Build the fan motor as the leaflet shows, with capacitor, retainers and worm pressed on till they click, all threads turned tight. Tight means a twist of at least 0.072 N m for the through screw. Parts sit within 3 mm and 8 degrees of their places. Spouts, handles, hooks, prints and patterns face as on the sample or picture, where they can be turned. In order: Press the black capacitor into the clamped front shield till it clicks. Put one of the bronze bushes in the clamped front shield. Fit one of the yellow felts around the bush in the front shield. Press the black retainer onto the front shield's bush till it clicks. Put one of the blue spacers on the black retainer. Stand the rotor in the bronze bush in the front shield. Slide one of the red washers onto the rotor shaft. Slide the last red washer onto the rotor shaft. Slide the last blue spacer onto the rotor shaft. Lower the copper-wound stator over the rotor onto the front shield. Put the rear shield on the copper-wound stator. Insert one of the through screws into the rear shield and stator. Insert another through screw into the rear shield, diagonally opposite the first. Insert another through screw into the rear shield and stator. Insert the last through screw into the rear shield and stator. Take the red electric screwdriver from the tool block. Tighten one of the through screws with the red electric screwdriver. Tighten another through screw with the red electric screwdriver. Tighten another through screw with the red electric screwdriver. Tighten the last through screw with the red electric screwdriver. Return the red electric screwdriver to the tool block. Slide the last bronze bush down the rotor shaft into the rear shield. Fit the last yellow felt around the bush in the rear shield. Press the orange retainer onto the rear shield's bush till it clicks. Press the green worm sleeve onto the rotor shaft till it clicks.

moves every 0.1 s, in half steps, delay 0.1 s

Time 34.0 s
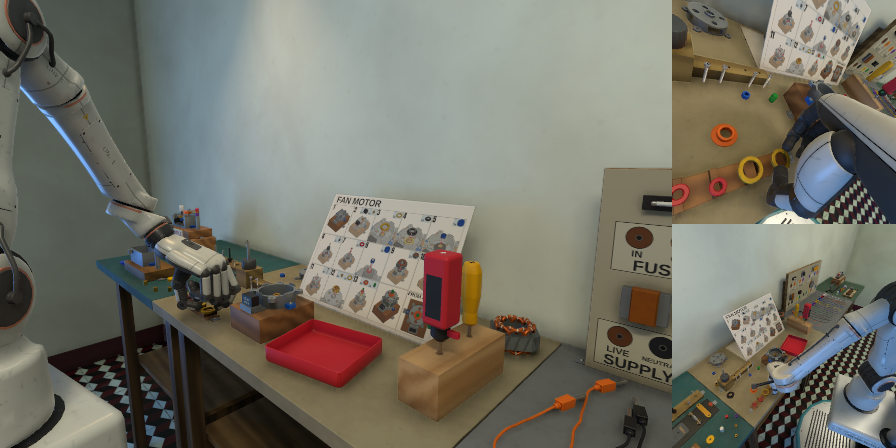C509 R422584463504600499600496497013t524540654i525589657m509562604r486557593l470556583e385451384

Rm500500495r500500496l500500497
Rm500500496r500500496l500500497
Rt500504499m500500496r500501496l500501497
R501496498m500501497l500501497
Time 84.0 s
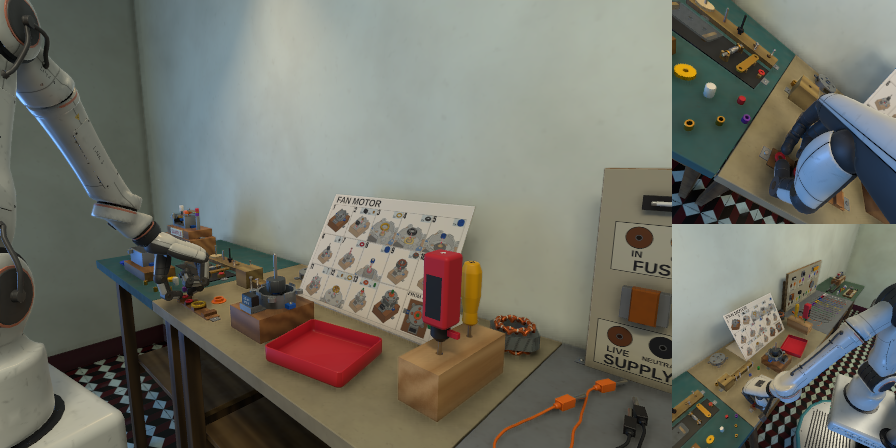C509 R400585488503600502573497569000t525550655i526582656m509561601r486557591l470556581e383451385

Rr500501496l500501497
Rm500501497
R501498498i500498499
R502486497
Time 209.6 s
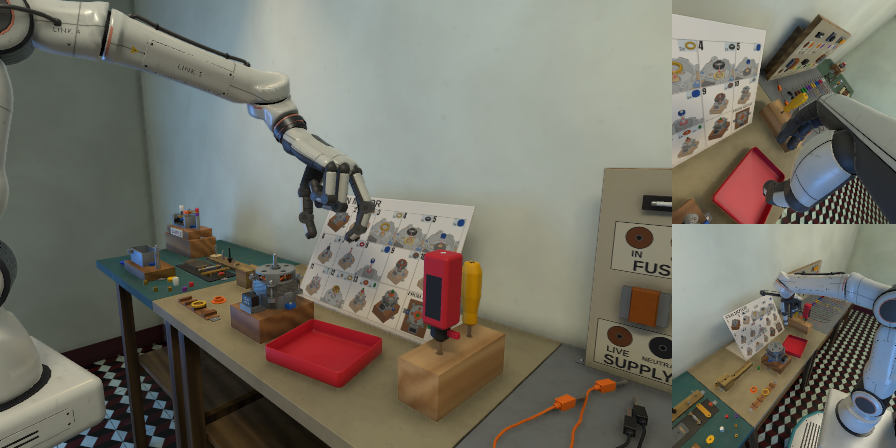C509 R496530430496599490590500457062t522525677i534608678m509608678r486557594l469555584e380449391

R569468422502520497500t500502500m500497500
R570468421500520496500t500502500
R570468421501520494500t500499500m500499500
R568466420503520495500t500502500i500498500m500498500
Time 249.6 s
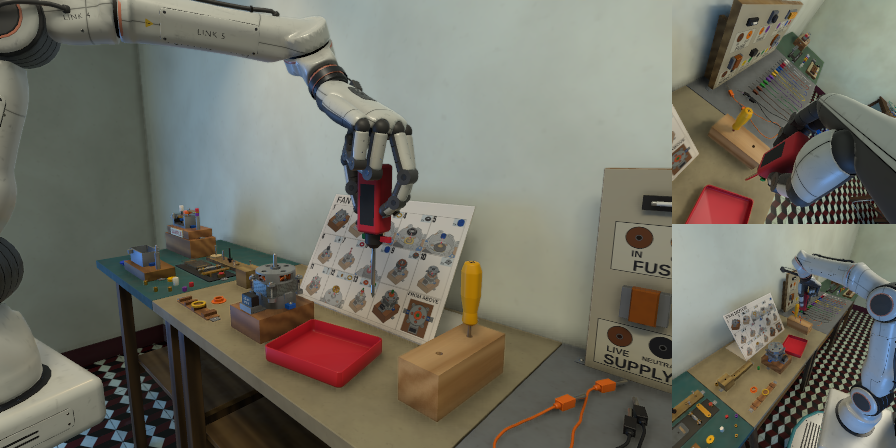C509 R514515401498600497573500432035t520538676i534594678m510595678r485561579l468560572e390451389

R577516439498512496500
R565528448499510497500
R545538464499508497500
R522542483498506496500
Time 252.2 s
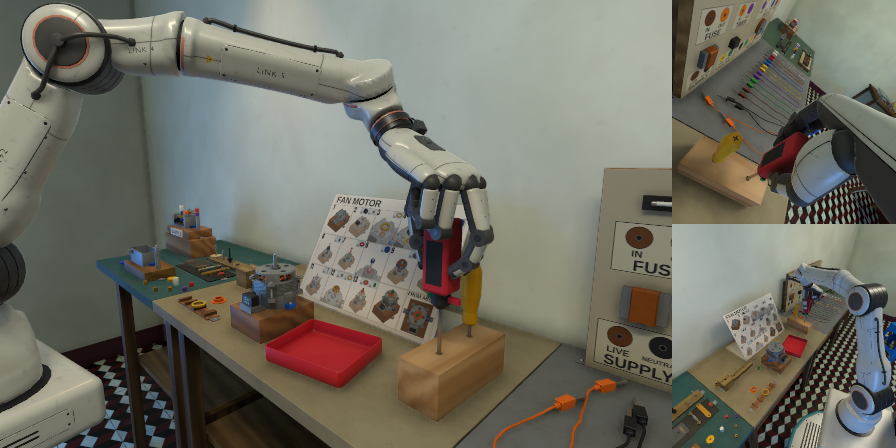C509 R534535386498600495565497424035t520538676i534594678m510595678r485562579l468560572e409460390

R496548500
R498532499i497482495m498479491
R498516499
R496504500
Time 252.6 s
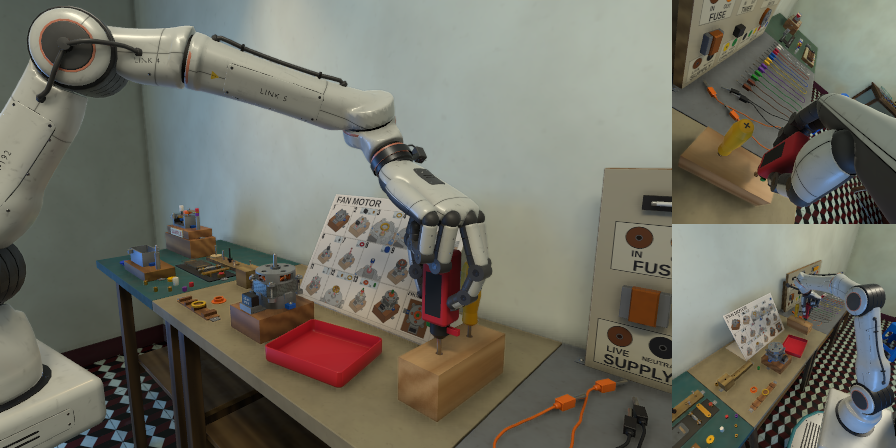C509 R535545386498600495565497424035t520538676i534594678m509595678r485562579l468560572e411461390

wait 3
R497498501t501520495i499491498m500489496
Rt501500500i500499500m500499500l500500501
Rt500499500i500501500m500501500l500500501
Rt500499500i500502500m500502500l501500500
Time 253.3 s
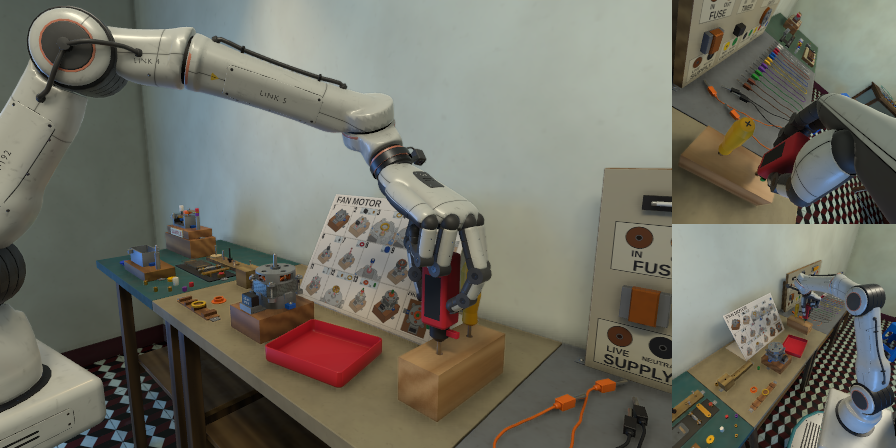C509 R534546386499600495565497424037t520536676i534594678m509595678r485562579l468560573e411461390

Rt500499500i500502500m500502500l501500500
Rt500498500i500503500m500503500
R498498499t500494500i500507500m500506500r500497504l501497503
Rt501496500i500505500m500505500r500498504l500499505
Rm500502500r501497509l501497507
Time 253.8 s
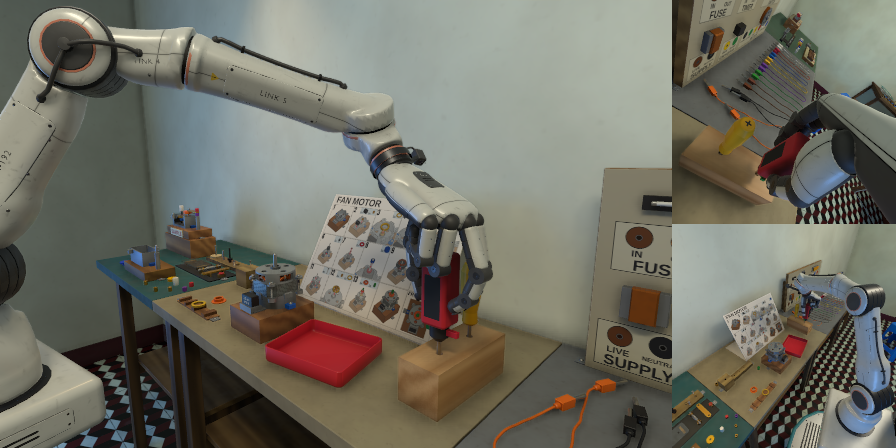C509 R534546386498600495565497424045t520533677i534599678m509600678r485561580l468559573e411461390

Rt501500500r500499506l501499504
Rl501500502
Rr500500503l501500502
Rr500500503
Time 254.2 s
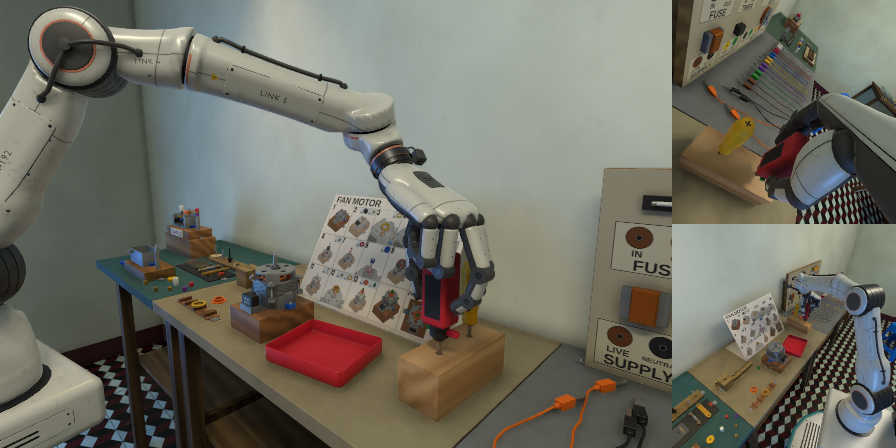C509 R534546386498600495565497424050t521530677i534602678m509602678r486558588l469557580e411461390

Rr500500503l500500502
Rr500500503l500500502
R497484501
R497458501r500499502
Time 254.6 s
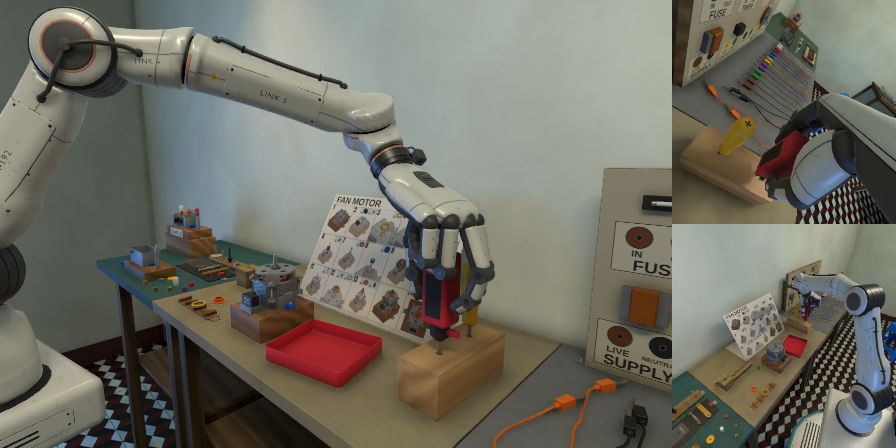C509 R534546386498600495565497424050t521530677i534602678m509602678r486558592l469557582e411461390

R498434499l501499501
R498420499
R497422498l501499501
R497430501
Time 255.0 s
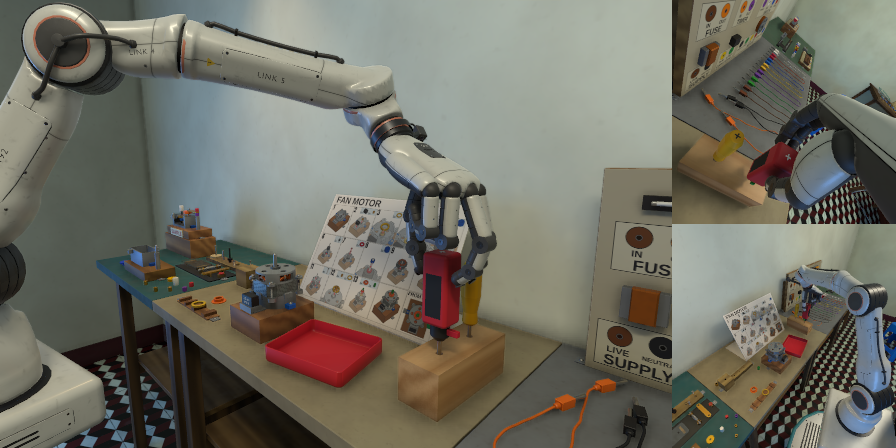C509 R534534386499600495565497424050t521530677i534602678m509602678r486557594l469556584e409460390

R497450501
R497476501
R498496499
hold
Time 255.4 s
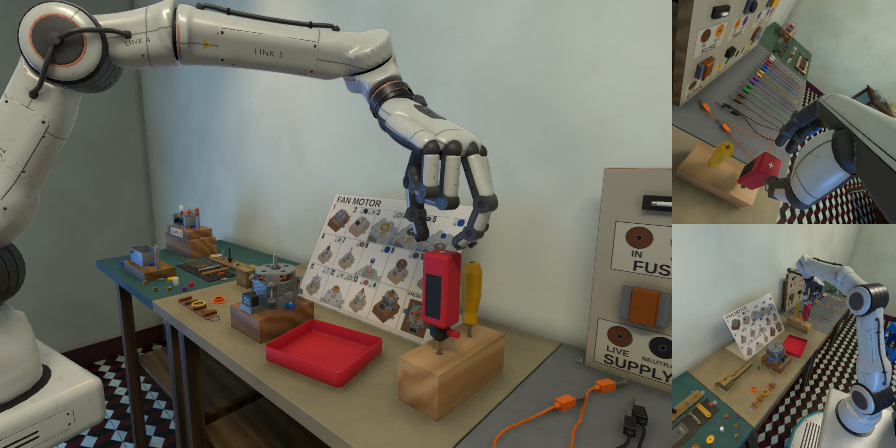C509 R534523386498600495565497424050t521530677i534602678m509602678r486557594l470555584e409459390

hold
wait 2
Rt500496501i499507502m500494497
Rt500482503i496522503m498475481
Rt500470502i493531502m499463455
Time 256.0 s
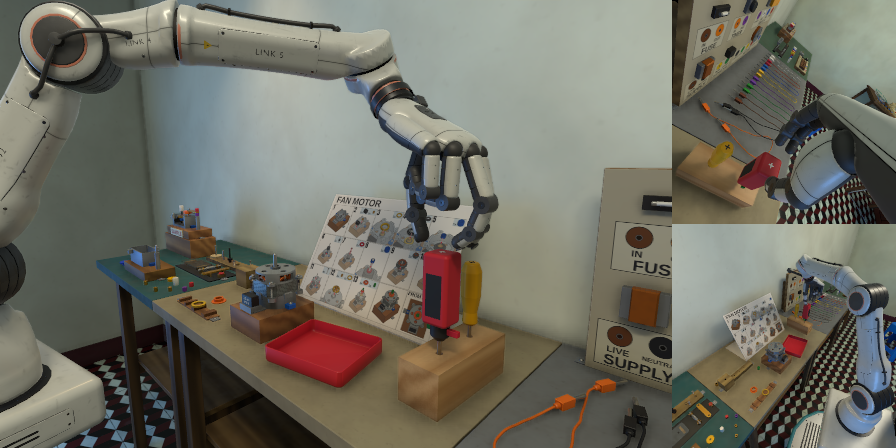C509 R534523386498600495565498424053t521528677i533606679m509598676r486557594l470555584e409459390

Rt500461498i490535497m500468443
Rt501471496i492525495m502486455
Ri495514496m501497473
Rm501500488
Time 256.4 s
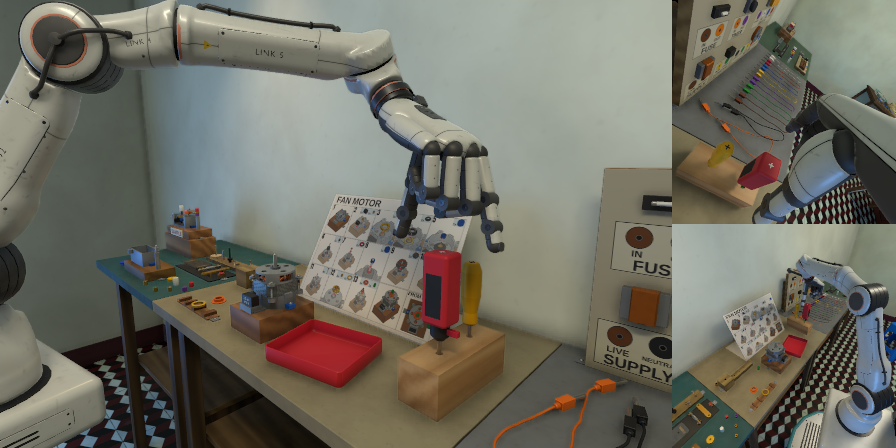C509 R534523386498600495565498424095t521487676i523646677m508562615r486557594l470555584e409459390

Rm500500494
R497496501500498500500t499503501i499497501
R492482509500490500500t499509501i499492501
R483472520500480500500t500511501i500488501
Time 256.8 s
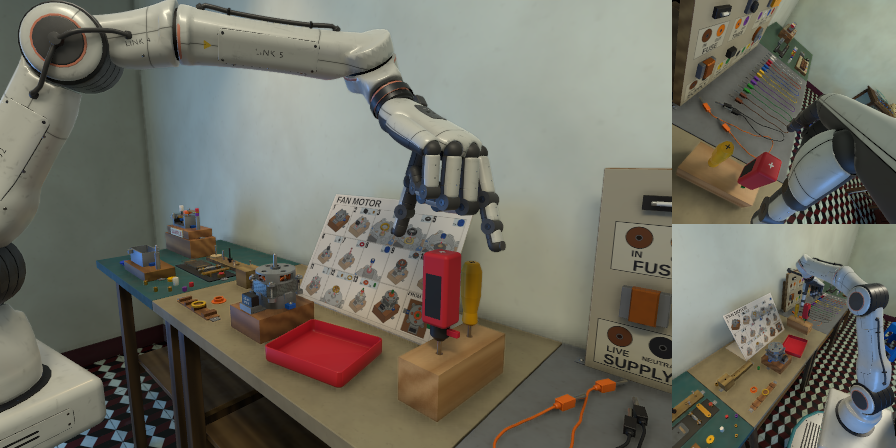C509 R534523386498600495566498425096t521486676i521645677m509562606r486557594l470555584e409459390

R472478539501470498500t500513501i500490500
R461496551501466498500i500494498
R457506558501464498500i500493499
R457512558502464501500i500489500
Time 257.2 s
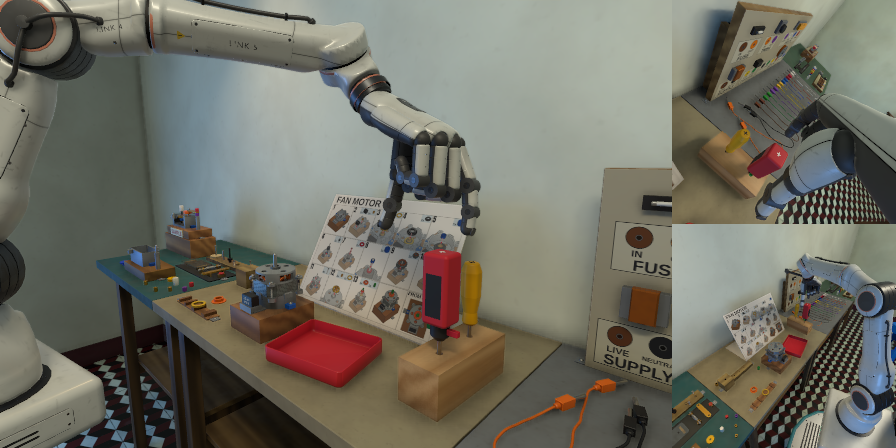C509 R528520396500600495581497442074t521501680i521631678m509562606r486557594l470555584e400455389

R459516559502462501500t500501498i500487500
R460516558503462499500t500507499i500488500
R457516558503462499500t500509500i500488494
R458516557503464499500t500510499i500488486
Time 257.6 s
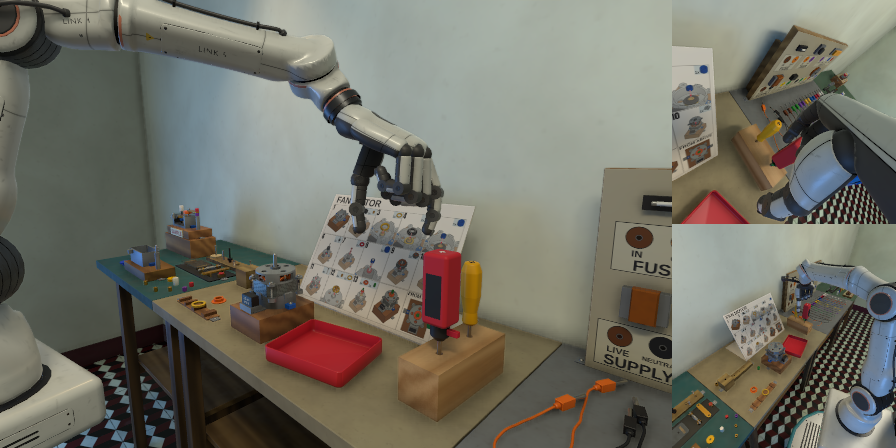C509 R520524409501600495595498468062t521506677i521616678m509562606r486557594l470555584e389451388

R458518557502464501500t500510500i502488480
R457518558502464501500t500510500i502490485
R460516558503462499500t500510495i502490492
R460516558504462500500t500511486i501490498
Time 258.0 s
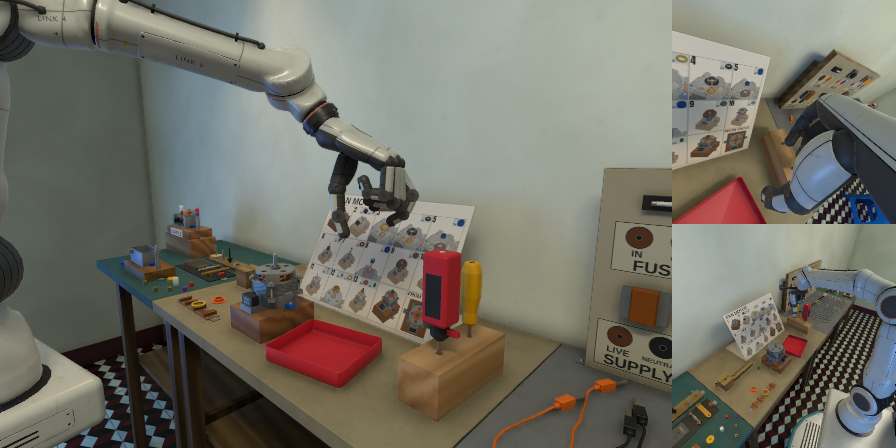C509 R511528421502600495600498495042t521518677i523600657m509562606r486557594l470555584e381449386

R458516557503462502500t501512479i501489500
R460516558502462501500t502511483i501495500
R460518558502464501500t502511491i501495500
R460518558503464502500t501509498
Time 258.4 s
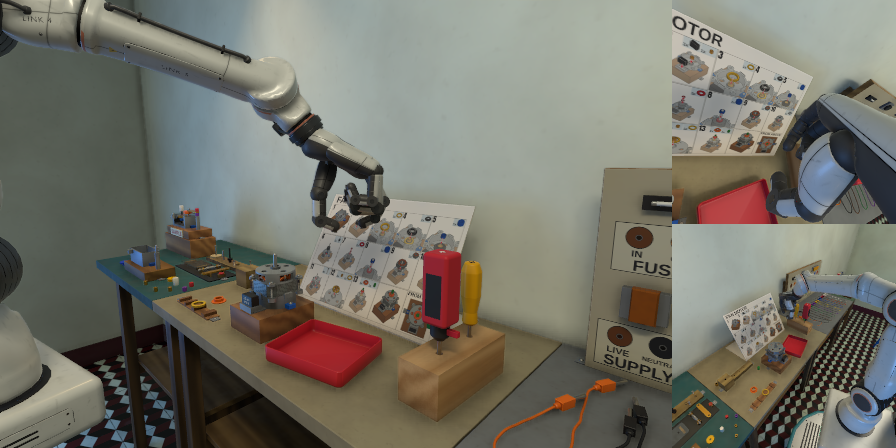C509 R503532434503600496597498525021t523533656i525590657m509561606r486557594l470555584e377448385

R460518558503462502500t501507499i500497500
R460516558504462500500t501504500
R460516558504464500500t501503500
R461516556503464502500t500503500
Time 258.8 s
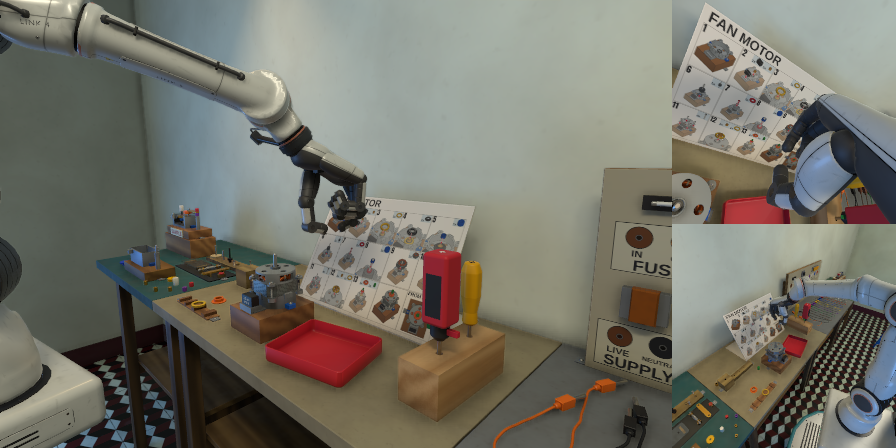C509 R494536448504600498586498551011t525542655i525587657m509561606r486557594l470555584e375448385

R460518558502462501500t500504500
R459520559502462501500t500501499i500498499
R460518558503464502500t500504498i501495498m500500497r500500497l500501498
R461518556502464504500t500500499i500499500m500501500r500500499l500500501
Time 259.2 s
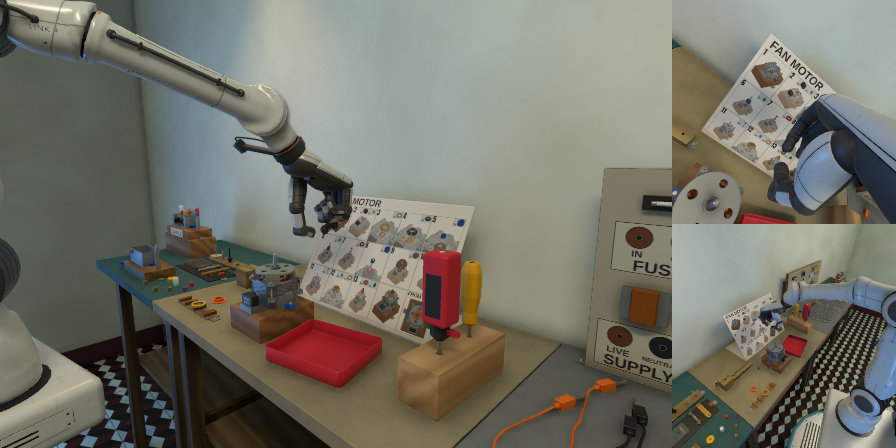C509 R485540461504600499568498573008t525545654i525587656m509561606r486557594l470555584e376448387

R460518558502462504500t500503499i500497499m500500499r500500499l501500499
R459518559503462502500t500500501i499502501m500500502r500500502l501500502
R460518558503462502500m500500501r500500501
R460516558503462502500t500500501l500500501
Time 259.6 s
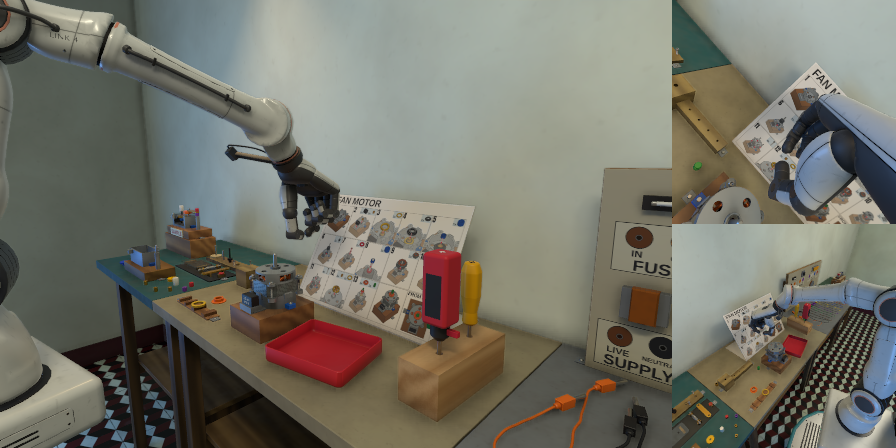C509 R477544473503600501545498589005t525547654i525585656m509561605r486557593l470556584e380449390

R460516558503462502500
R460518558502462501500
R459518559501462503500
R459518559502462504500
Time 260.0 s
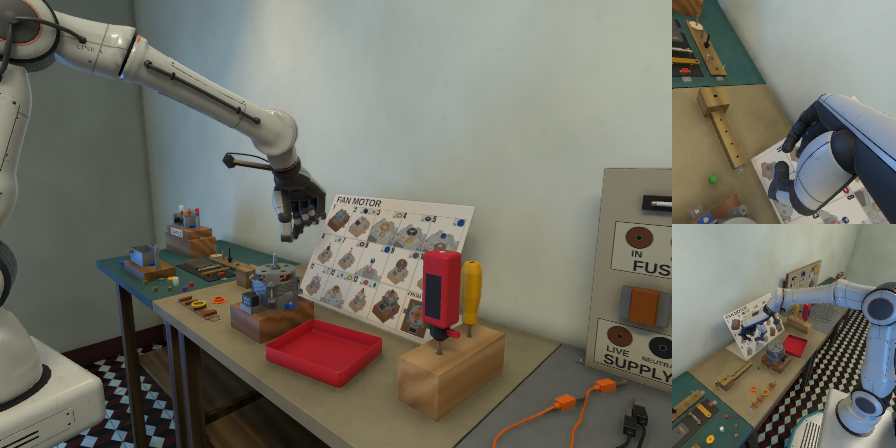C509 R468548486502600501517498599006t525547654i525586657m509562605r486557594l470556585e386451395

R462518559502464504500
R461518556502464501500
R461516556502462501500
R460516558502462504500
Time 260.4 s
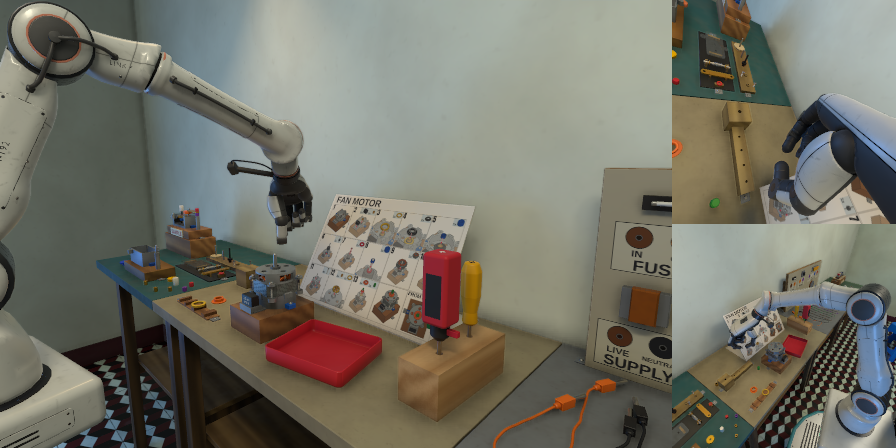C509 R460552499501600502489498599006t525547654i525586657m509562605r486557594l470556585e392454403

R461518556502464504500
R461518556502464501500
R461516556502464501500
R460518558501462503500
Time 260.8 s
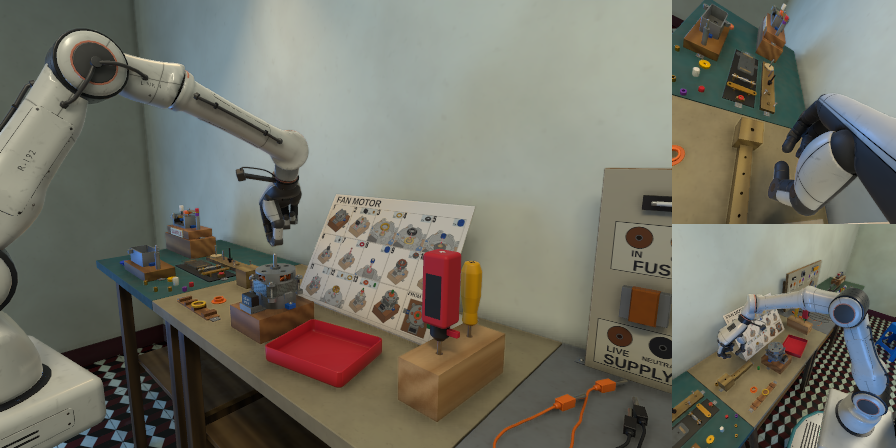C509 R451556512500600502461498592006t525547654i525586657m509562605r486557594l470556585e398460412

R461518556501464503500
R461520556502464501500
R462524554502464501500
R466532552502462501500
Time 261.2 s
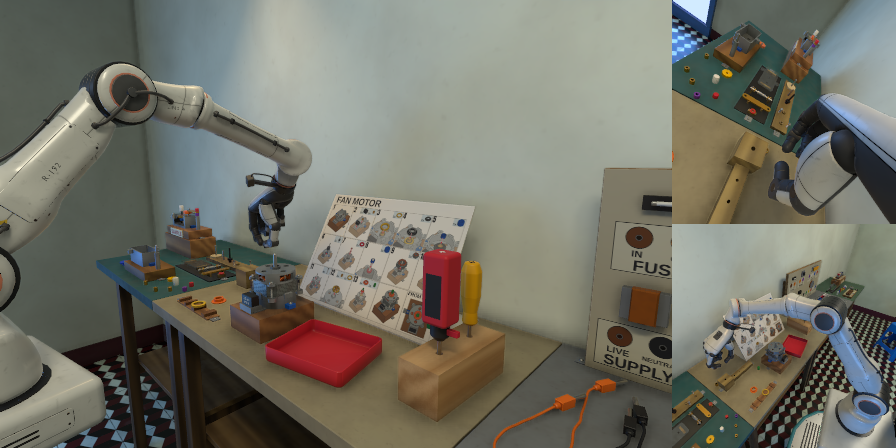C509 R443560525498600502436497577006t525547654i525586657m509562605r486557594l470556585e404469424

R471540543501464503500
R473548537501464503500
R482552526500468500500
R488552516500472500500
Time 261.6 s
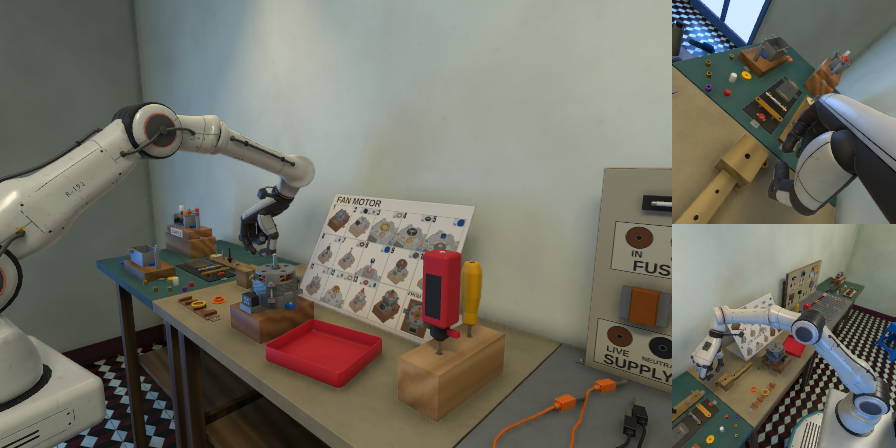C509 R437570535497600501417497556006t525547654i525586657m509562605r486557594l470556585e408483437

R494546506502480501500
R499538502502486501500
R501520498
R499506497
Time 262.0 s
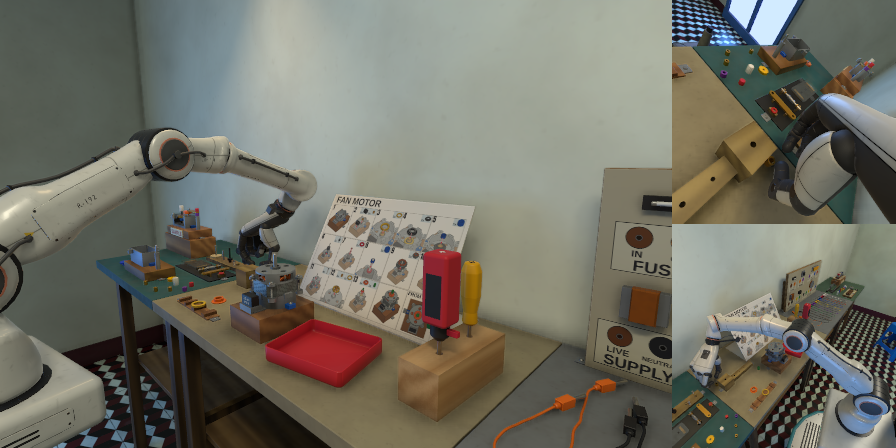C509 R436580537496600501410496544006t525547654i525586657m509562605r486557594l470556585e411494444

hold
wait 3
R502498497
hold
hold
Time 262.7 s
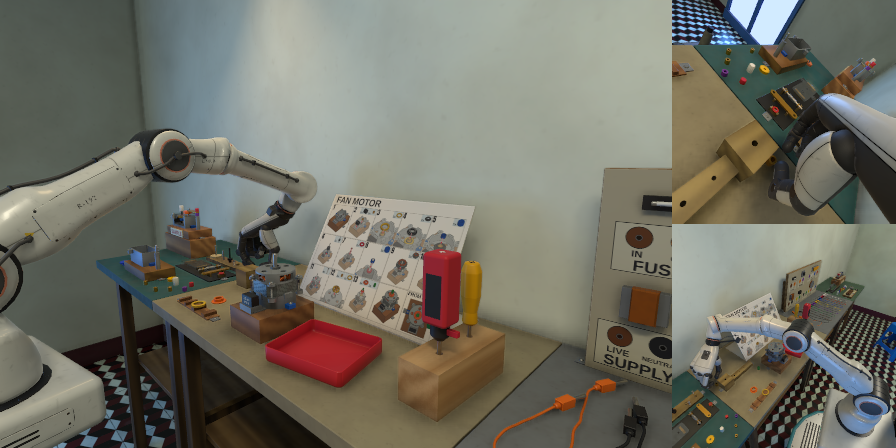C509 R436580536496600501410496544006t525547654i525586657m509562605r486557594l470556585e411495444

hold
R495508492
R490518489
R494520491
